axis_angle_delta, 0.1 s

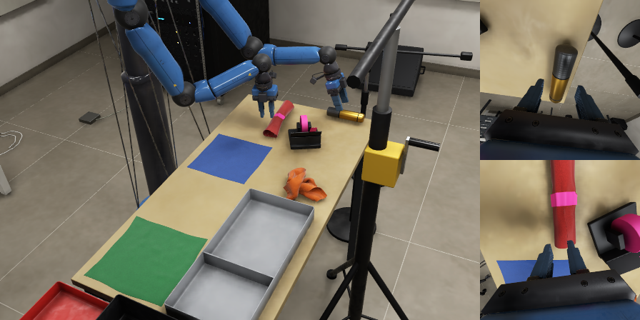R 441 69 94, 7 0 -100, 98 21 7, 30. L 683 295 69, 34 0 -94, 1 100 1, 62. Base. Camera 1190 -1476 1165, -40 69 -60, 89 46 -6

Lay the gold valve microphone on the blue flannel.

right position: 0.0 -2.3 0.1; rotation: -0.16 0.00 0.99 6.3; gripper: 3.3
